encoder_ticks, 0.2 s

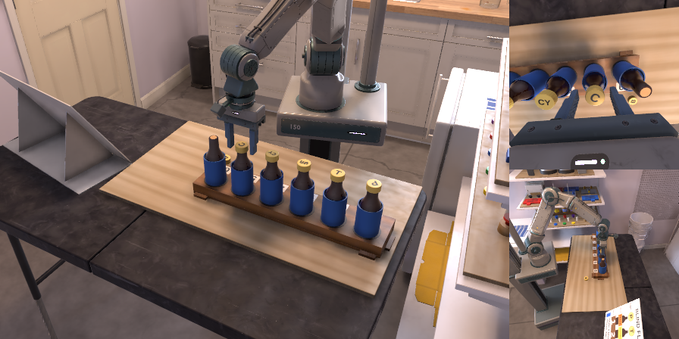R joints -11 29 -39 100 20 58 -18, 536 -154 186, -1 0 -100, -29 -96 1, 55. Torso joints 606. Base. Camera 1541 107 851, -79 -18 -58, -22 98 -1
1918,2380,1606,3187,2281,2713,1844,55,606,0,0,2048

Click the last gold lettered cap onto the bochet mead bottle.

1916,2357,1597,3183,2265,2735,1848,55,606,0,0,2048
